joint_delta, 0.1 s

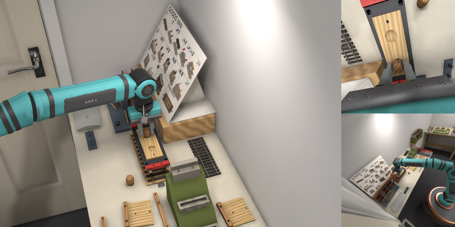R joints -2 16 84 0 79 -76, 821 24 96, 0 0 -100, -98 21 0, 28. Base. Camera 353 -1095 1243, 34 67 -66, 87 -48 -4

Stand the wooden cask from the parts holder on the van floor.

R500500500500500500511 B500500500
